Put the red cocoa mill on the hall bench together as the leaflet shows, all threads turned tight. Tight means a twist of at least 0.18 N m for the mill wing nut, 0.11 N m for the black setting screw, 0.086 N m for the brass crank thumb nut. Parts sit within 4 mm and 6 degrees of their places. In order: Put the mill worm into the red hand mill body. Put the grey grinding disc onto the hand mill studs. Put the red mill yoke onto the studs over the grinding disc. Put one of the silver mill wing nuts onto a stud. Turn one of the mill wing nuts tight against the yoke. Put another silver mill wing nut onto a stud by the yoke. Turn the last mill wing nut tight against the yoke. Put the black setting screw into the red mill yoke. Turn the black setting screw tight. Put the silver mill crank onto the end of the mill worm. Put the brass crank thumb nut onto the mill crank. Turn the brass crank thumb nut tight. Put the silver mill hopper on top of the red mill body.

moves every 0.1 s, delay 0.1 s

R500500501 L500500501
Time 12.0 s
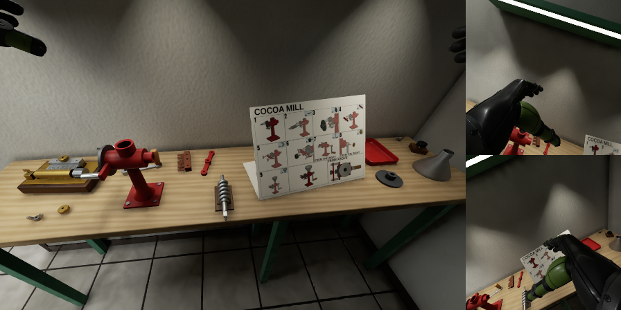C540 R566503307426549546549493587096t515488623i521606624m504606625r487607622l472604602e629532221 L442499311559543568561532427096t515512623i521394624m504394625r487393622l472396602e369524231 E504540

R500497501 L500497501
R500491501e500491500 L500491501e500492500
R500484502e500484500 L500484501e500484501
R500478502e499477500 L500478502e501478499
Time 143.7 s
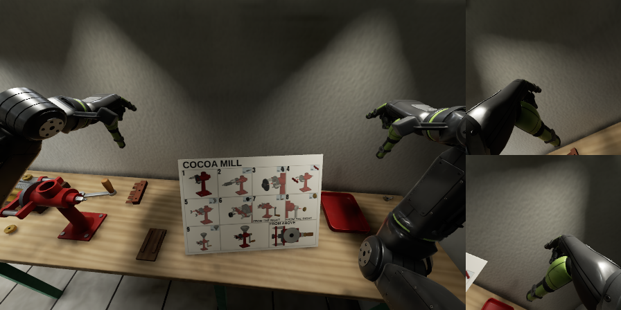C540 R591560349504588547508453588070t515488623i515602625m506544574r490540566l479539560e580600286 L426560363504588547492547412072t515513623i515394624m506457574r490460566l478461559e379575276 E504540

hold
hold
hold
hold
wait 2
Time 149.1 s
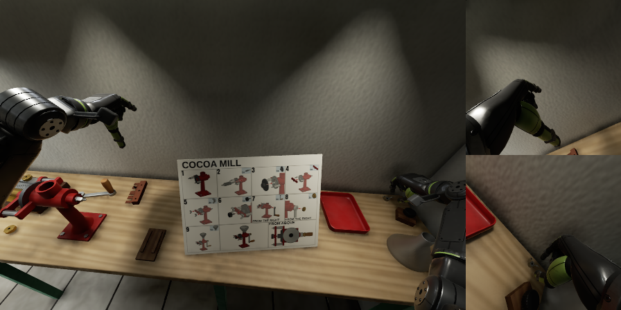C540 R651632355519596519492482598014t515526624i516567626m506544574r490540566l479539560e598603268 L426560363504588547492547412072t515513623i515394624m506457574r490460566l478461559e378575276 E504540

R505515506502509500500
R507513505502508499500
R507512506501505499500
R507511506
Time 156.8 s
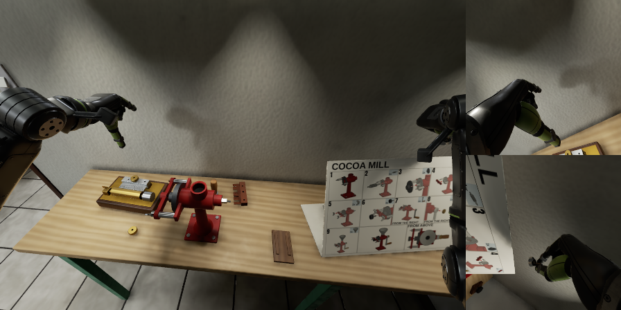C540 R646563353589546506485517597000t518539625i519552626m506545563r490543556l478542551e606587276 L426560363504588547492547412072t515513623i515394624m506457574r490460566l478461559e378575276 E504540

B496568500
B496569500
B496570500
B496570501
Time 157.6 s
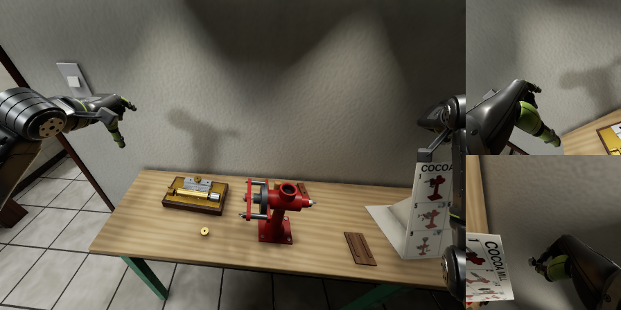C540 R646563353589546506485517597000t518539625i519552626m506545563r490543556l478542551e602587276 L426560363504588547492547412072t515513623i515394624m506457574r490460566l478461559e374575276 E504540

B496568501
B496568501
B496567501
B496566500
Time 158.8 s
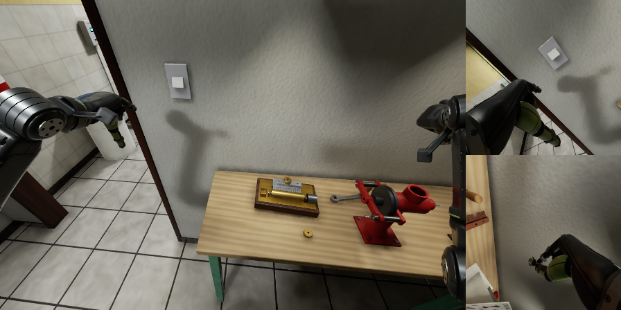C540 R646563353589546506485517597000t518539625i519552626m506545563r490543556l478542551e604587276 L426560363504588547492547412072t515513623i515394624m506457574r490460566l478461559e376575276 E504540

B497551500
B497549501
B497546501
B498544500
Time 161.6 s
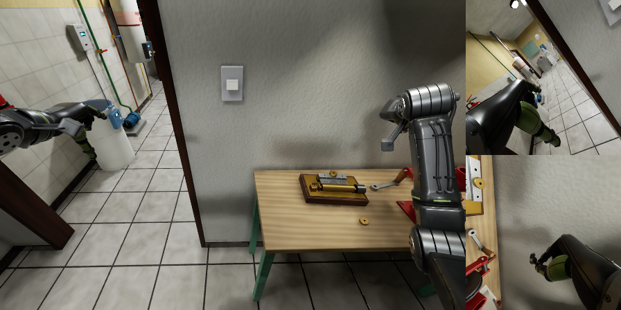C539 R623564376586546521469517594000t518540624i518553626m506545563r490543556l478542551e597587293 L404560348496588547507547412072t515513623i515394624m506457574r490460566l478461559e372576255 E494539

E357488
E360488
E376489
E402492
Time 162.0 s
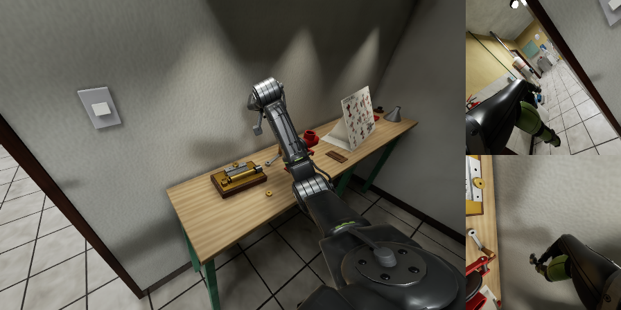C536 R519565420560546565422517560000t518540624i518553626m506545563r490543556l478542551e544588337 L354562275470588536555547431072t515513623i515394624m506457574r490460566l478461559e379577180 E460536

E437495
hold
hold
Rt501515494i502483493
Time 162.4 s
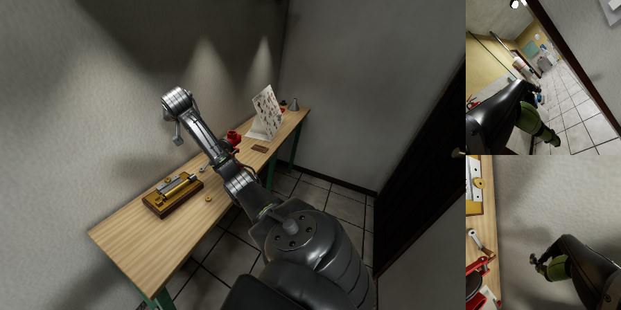C534 R453565416535546582406517530000t518540624i518553626m506545563r490543556l478542551e505589346 L346562223460588524575547454072t515513623i515394624m506457574r490460566l478461559e402577142 E441534

hold
hold
hold
R503512499504499496500
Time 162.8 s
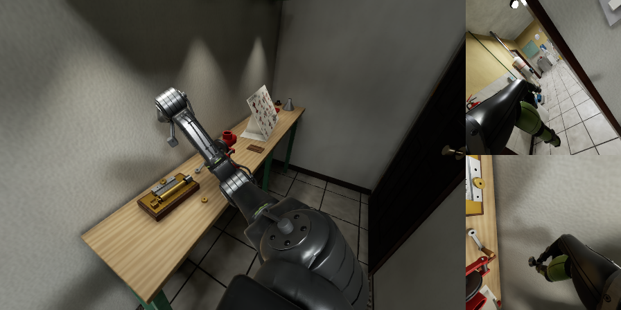C534 R451565415533546582406517529000t517540624i521553626m506545563r490543556l478542551e503589346 L346562221459588523576547455072t515513623i515394624m506457574r490460566l478461559e403578141 E440534

R504526499509498491500
R506539498513497487500
R507546498516497485500
R508549499517496484500
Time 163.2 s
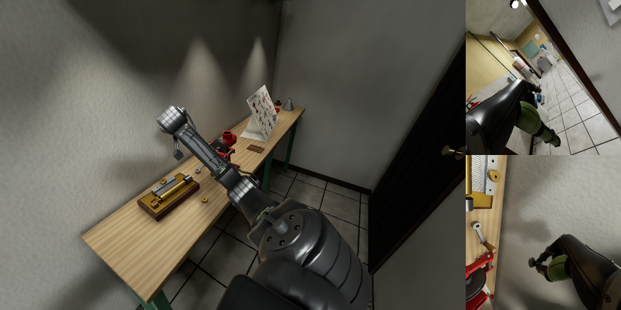C534 R452575415536532588407525529000t517540624i521553626m506545563r490543556l478542551e511596344 L346562221460588524576547455072t515513623i515394624m506457574r490460566l478461559e404578141 E440534

R508549499516496483500
R510548502516497484500
R512545505515497485500
R512529510510497490500t504514494i499482492
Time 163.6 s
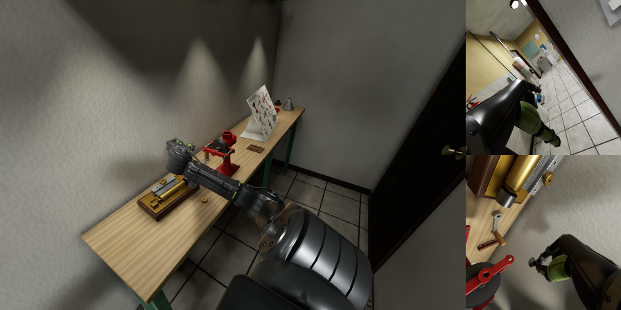C534 R455596416535500594414540532000t517540624i521553626m506545563r490543556l478542551e525604338 L346562221459588524576547455072t515513623i515394624m506457574r490460566l478461559e403578141 E440534

R511510513
R508501509
R503499503500500500500t504516494i503485494
hold
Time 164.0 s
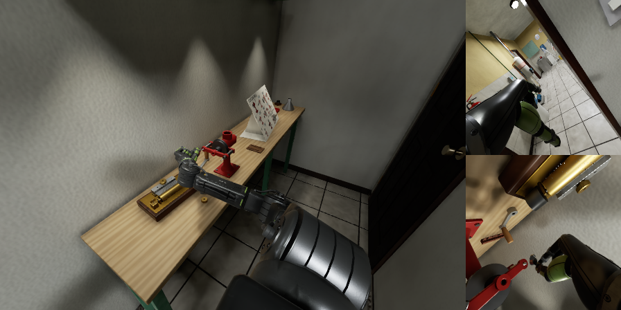C534 R459603420532488594417545534000t517539624i516552626m506545563r490543556l478542551e531605337 L346562221459588523576547455072t515513623i515394624m506457574r490460566l478461559e403578141 E440534

hold
hold
Rt502516494i499483493
R502499500501500500500
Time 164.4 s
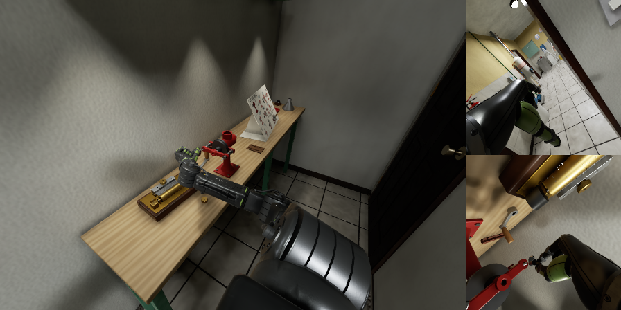C534 R459603420532488594417545534000t518539624i521552626m506545563r490543556l478542551e531605337 L346562221459588523576547455072t515513623i515394624m506457574r490460566l478461559e403578141 E440534

R503500501502498499500
R504500502503497498500
R505501503505496497500
R505501504505496497500
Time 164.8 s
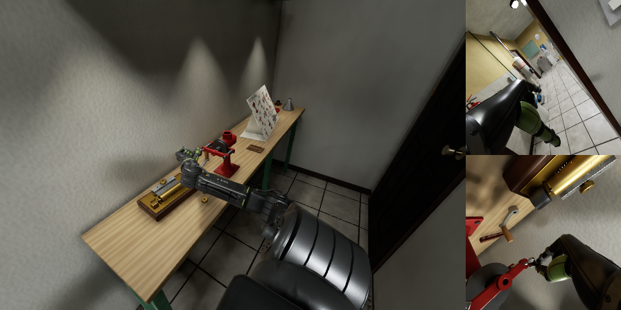C534 R460603421528484595417545533000t518540624i522552626m506545563r490543556l478542551e534604337 L346562221459588524576547455072t515513623i515394624m506457574r490460566l478461559e403578141 E440534

R505500504503497498500
R504499504
R504500504501500500500
R504499504
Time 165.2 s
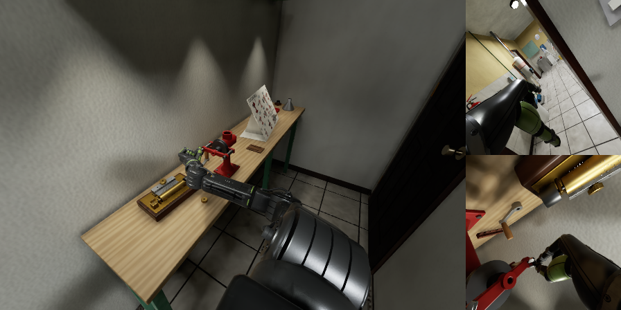C534 R461604423525480595417546531000t517540624i522552626m506545563r490543556l478542551e536603338 L346562221459588523576547455072t515513623i515394624m506457574r490460566l478461559e403578141 E440534

R501499499500500500500t504515494i498483492
hold
hold
Rt505516494i502485494
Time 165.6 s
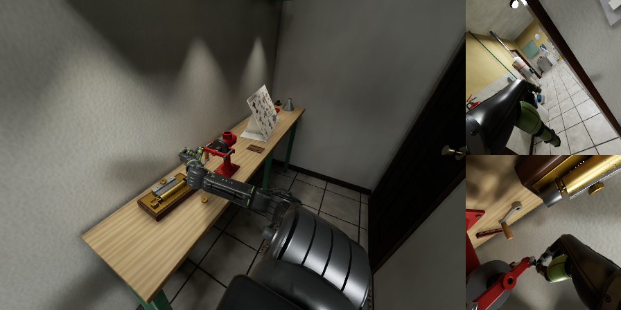C534 R462604423524479595417546531000t517539624i517552626m506545563r490543556l478542551e536603338 L346562221459588523576547455072t515513623i515394624m506457574r490460566l478461559e403578141 E440534

hold
hold
R502499499506500510500t502515494i499483492
R503498499513500520500
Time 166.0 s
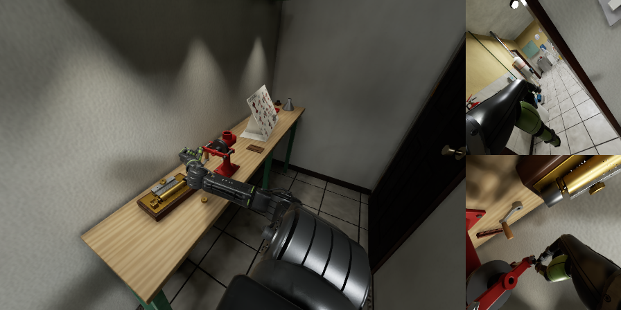C534 R462603423525478594416544532000t519540624i522553626m506545563r490543556l478542551e536605336 L346562221459588523576547455072t515513623i515394624m506457574r490460566l478461559e403578141 E440534

R504499498515500524500i498482492
R505500498515501524500e487522479
R504500498516501524500e485514486
R502500498515500522500t505516494i503486494
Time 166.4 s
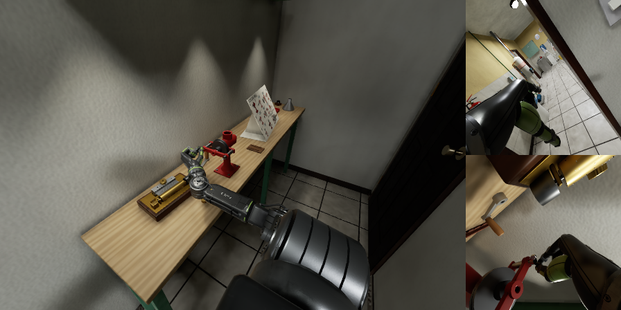C534 R463603422535469588408505538000t517539624i516552626m506545563r490543556l478542551e531614328 L346562221459588524576547455072t515513623i515394624m506457574r490460566l478461559e403578141 E440534

R501499498509499514500
R500498499
hold
R501498499501500500500t502515495i501484494
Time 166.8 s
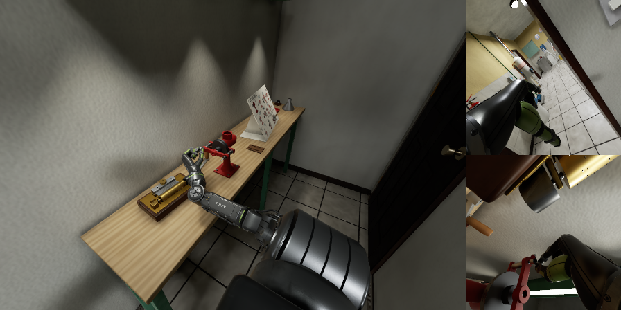C534 R464604422539465585408486537000t518539624i518553626m506545563r490543556l478542551e529615327 L346562221459588523576547455072t515513623i515394624m506457574r490460566l478461559e403578141 E440534

hold
R501499500
hold
R500499498
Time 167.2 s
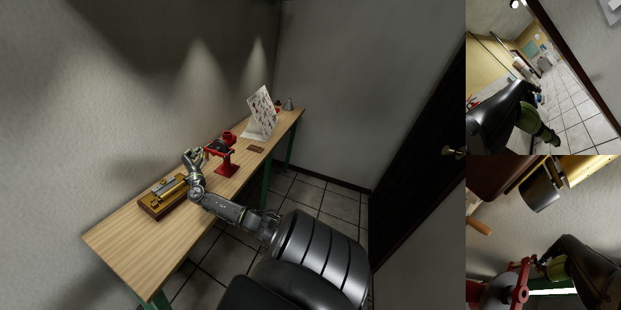C534 R464603422539465585408486537000t517539624i516553626m506545563r490543556l478542551e528615327 L346562221459588523576547455072t515513623i515394624m506457574r490460566l478461559e403578141 E440534

R499499497
R500499497
hold
hold
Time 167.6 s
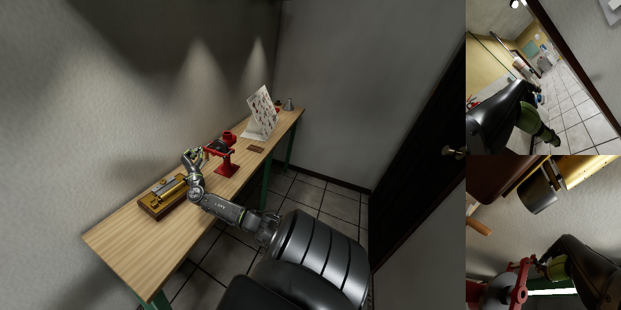C534 R463603421539465585408486537000t517539624i516553626m506545563r490543556l478542551e528615327 L346562221459588523576547455072t515513623i515394624m506457574r490460566l478461559e403578141 E440534

hold
R499499498
R499499497
Rt502515494
hold
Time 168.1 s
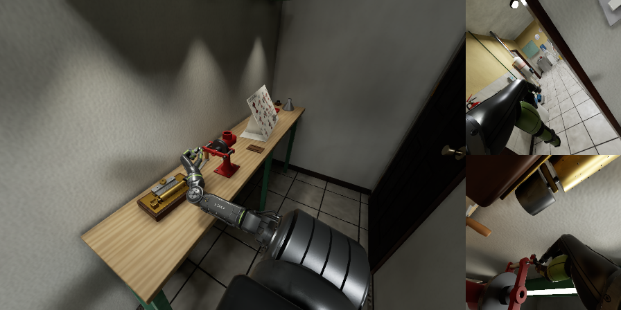C534 R463603420539465585408486537000t517539624i516553626m506545563r490543556l478542551e528615327 L346562221459588523576547455072t515513623i515394624m506457574r490460566l478461559e403578141 E440534

R501499499
hold
hold
R500499499498500497500
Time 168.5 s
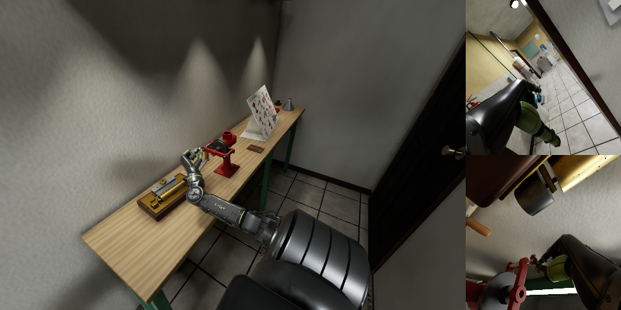C534 R463604420539465585408486537000t517539624i516553626m506545563r490543556l478542551e528615327 L346562221459588523576547455072t515513623i515394624m506457574r490460566l478461559e403578141 E440534

R499499499495500493500t501515494
R499499500493500490500
R500498500492500487500
R499498500492500486500
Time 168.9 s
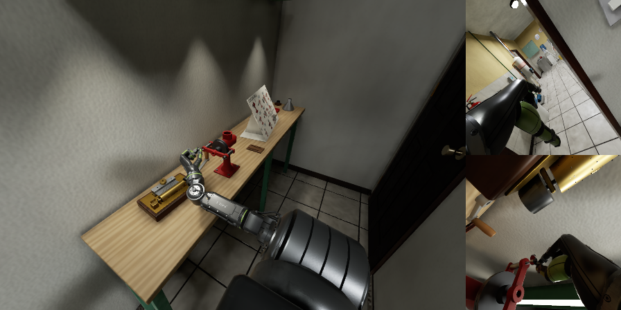C534 R462604420536467588407500538000t516539624i516553626m506545563r490543556l478542551e529616326 L346562221459588523576547455072t515513623i515394624m506457574r490460566l478461559e403578141 E440534

R499499500491500486500
R499499500491500486500
R499499499491500485500
R498499499491500485500
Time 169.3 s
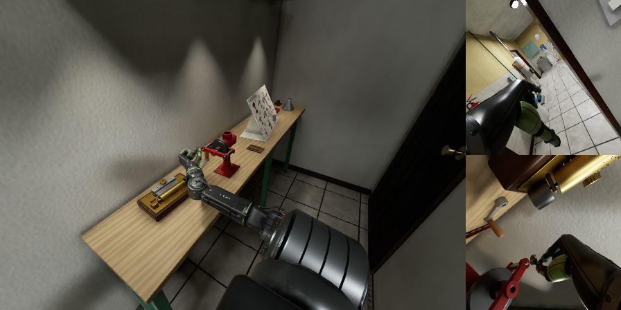C534 R461604421529472592410524536000t516539624i516553626m506545563r490543556l478542551e532613328 L346562221459588523576547455072t515513623i515394624m506457574r490460566l478461559e403578141 E440534

R499499500491500486500
R499498500493500489500
R500499500495500493500
R500499499497500497500t500514495i503483493
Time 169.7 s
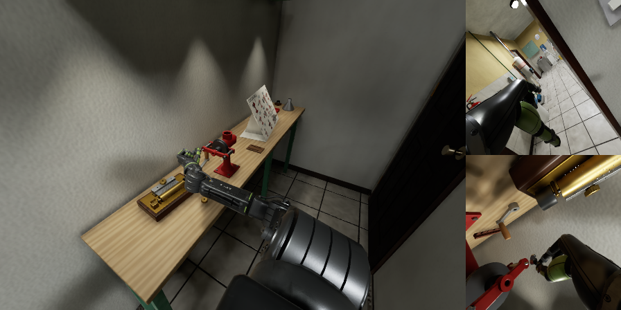C534 R460604421525478594417545532000t516539624i516553626m506545563r490543556l478542551e534608334 L346562221459588523576547455072t515513623i515394624m506457574r490460566l478461559e403578141 E440534

hold
hold
hold
hold
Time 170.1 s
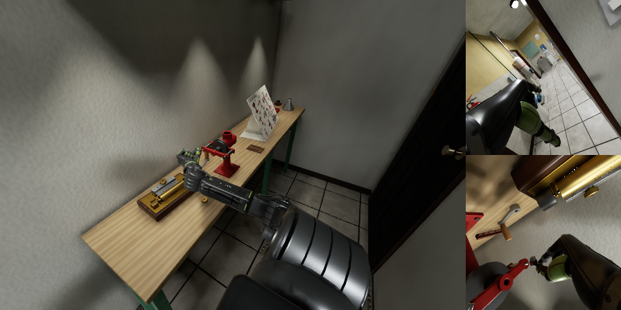C534 R460604421525480595417547532000t515539624i517552626m506545563r490543556l478542551e534607335 L346562221459588523576547455072t515513623i515394624m506457574r490460566l478461559e403578141 E440534

R501499500
R502499501500501499500
R502499502501502499500
R502499503502503500500
R503500504501504500500
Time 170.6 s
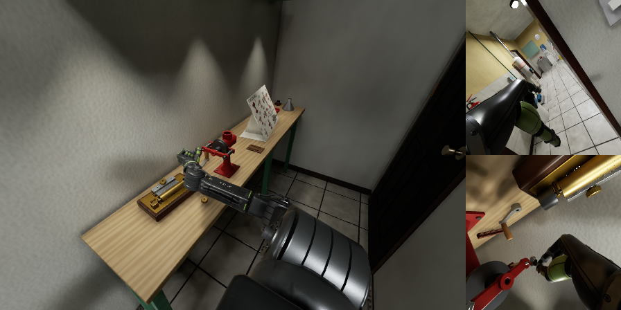C534 R460604421526479594418547533000t515539624i517552626m506545563r490543556l478542551e533607335 L346562221459588523576547455072t515513623i515394624m506457574r490460566l478461559e403578141 E440534

R504500504501503499500
R504499504
R504499504500501500500
R504498505
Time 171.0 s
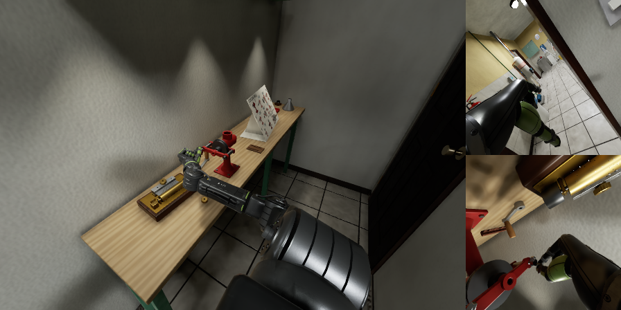C534 R462605423529477593420547537000t515539624i517552626m506545563r490543556l478542551e531607335 L346562221459588523576547455072t515513623i515394624m506457574r490460566l478461559e403578141 E440534

R503498504
R501498499
R500498499
hold
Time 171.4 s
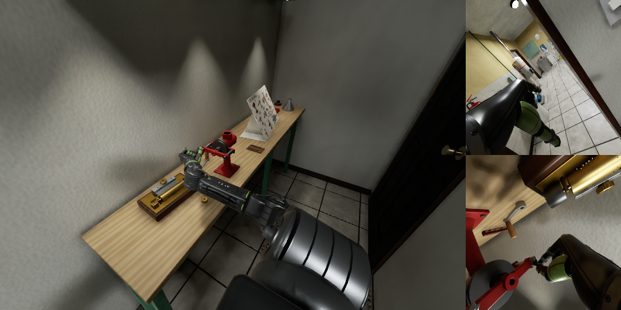C534 R462605424530477593420547537000t515539624i517552626m506545563r490543556l478542551e531607335 L346562221459588524576547455072t515513623i515394624m506457574r490460566l478461559e403578141 E440534

hold
hold
hold
R501497499507500510500
R502496499513500521500
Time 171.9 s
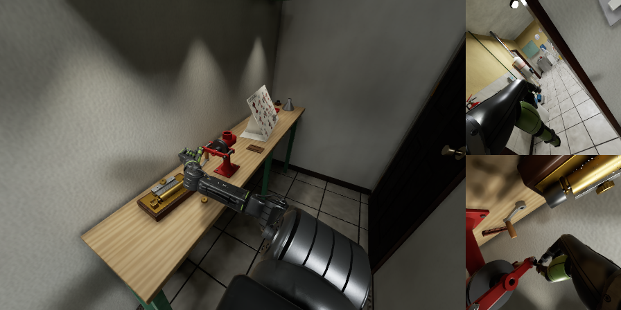C534 R462605424530477593420547537000t515539624i517552626m506545563r490543556l478542551e531607335 L346562221459588523576547455072t515513623i515394624m506457574r490460566l478461559e403578141 E440534

R503496499515500525500
R504496499516500524500e489514485
R504497499516500523500e488508492
R503497499514500522500e487503497
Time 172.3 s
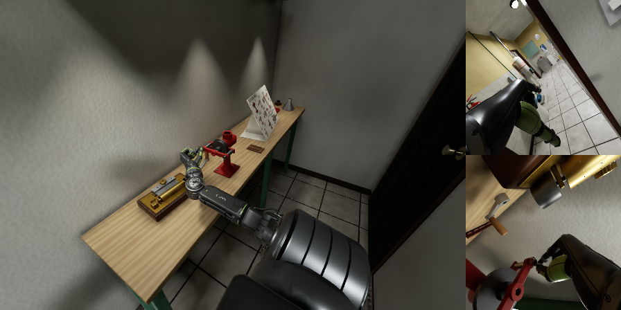C534 R463604423539470587410510543000t515539624i517552626m506545563r490543556l478542551e528615327 L346562221460588523576547455072t515513623i515394624m506457574r490460566l478461559e403578141 E440534

R502497499509500514500
R502497499504500505500
hold
hold
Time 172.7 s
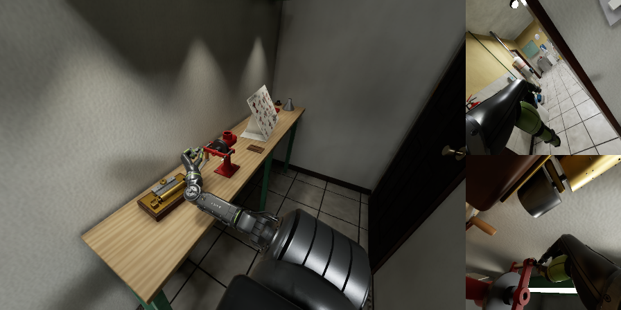C534 R464605423545467583411485543000t515539624i517552626m506545563r490543556l478542551e524616326 L346562221460588523576547455072t515513623i515394624m506457574r490460566l478461559e404578140 E440534

R500497498
R499497496
hold
hold
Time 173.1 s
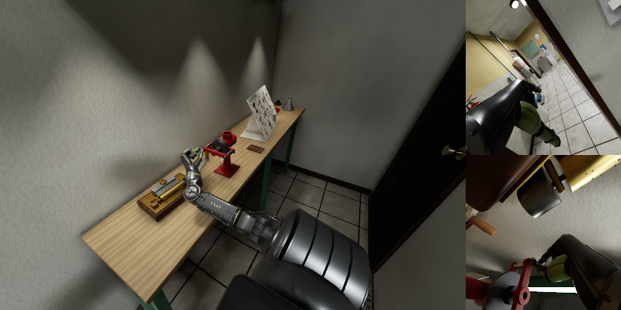C534 R463604422545467583411485543000t516539624i517552626m506545563r490543556l478542551e524616326 L346562221459588523576547455072t515513623i515394624m506457574r490460566l478461559e404578140 E440534

hold
R499497496t501512496i502488496
R499497495t500504499i500496499
Rt500499500i500501500
Rt499497500i499503500
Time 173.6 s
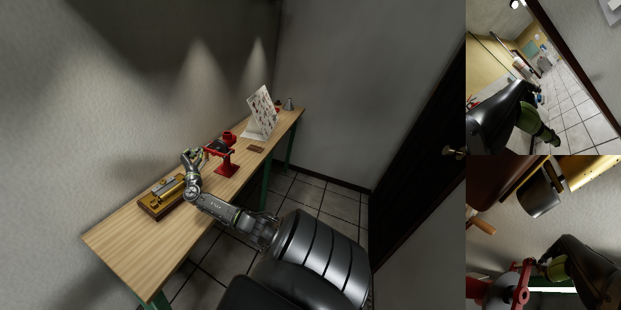C534 R463604422545467583411485543000t516538625i517553626m506545563r490543556l478542551e524616326 L346562221459588523576547455072t515513623i515394624m506457574r490460566l478461559e403578140 E440534

Rt499495500i499505500
R499499497t499483499i498520498m500499505r500498503l501498502
R497500494t500473499i499535497m500500506r500497504l500499503
R495500490t500466500i499538497m500499504r500498506l501498505
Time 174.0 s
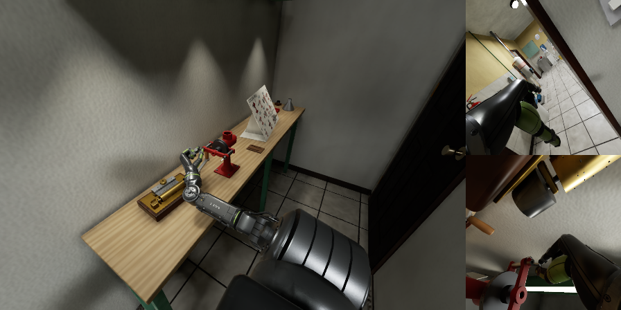C534 R463604421545467583411485543004t515532625i516557627m506544564r490543557l478542552e524616326 L346562221459588523576547455072t515513623i515394624m506457574r490460566l478461559e404578141 E440534

R494499488497501497500t500465499i500535499m500498504l500499503
R495499488494502494500m500499505r500500503
R499498492492502492500i501511499m500500505r500500502l500500502
R502498497490503491500r500500502
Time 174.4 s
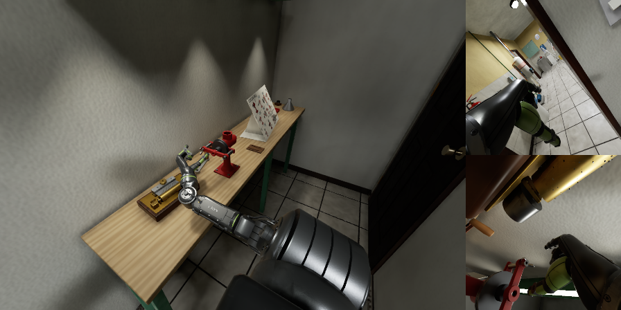C534 R460604417545469584411491545066t515491624i515603625m506542571r490540563l478540556e523618323 L346562221459588523576547455072t515513623i515394624m506457574r490460566l478461559e403578141 E440534

R503498499490503491500r500500502
R502498499490503490500r500500502l500500502
R503498499490503490500
R503497499489503490500
